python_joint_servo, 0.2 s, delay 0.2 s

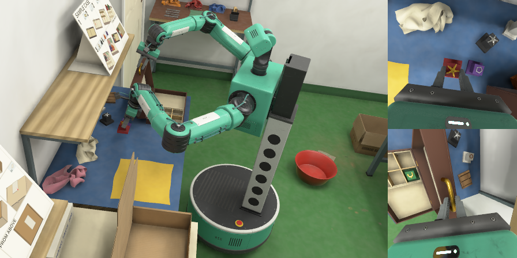R joints 116 5 -98 76 -81 78 -37, 653 97 1031, 33 11 -94, 89 29 35, 16. L joints 109 69 -107 114 78 -78 65, 575 397 877, 33 11 -94, 32 -95 1, 33. Torso joints 482. Base. Camera -142 1690 2007, 22 -76 -61, -92 -36 13
right.servo_j([2.017, 0.094, -1.709, 1.334, -1.406, 1.366, -0.649])
right.gripper.move(0.016)
left.servo_j([1.896, 1.205, -1.870, 1.997, 1.357, -1.369, 1.142])
left.gripper.move(0.033)
torso.move(0.482)
base.move(0.000, 0.000, 0.000)

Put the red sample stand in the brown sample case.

left.servo_j([1.907, 1.261, -1.829, 2.210, 1.385, -1.464, 1.276])
left.gripper.move(0.000)
